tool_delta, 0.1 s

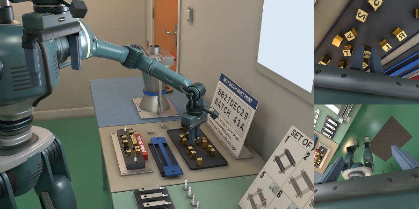R -202 229 736, 0 100 0, -46 0 -89, 110. L 149 705 1348, 0 100 0, -69 0 -72, 15. Base. Camera 749, 0 38 93, 100 0 0

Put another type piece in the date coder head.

R500500500 L500500466500500499485 B500500500
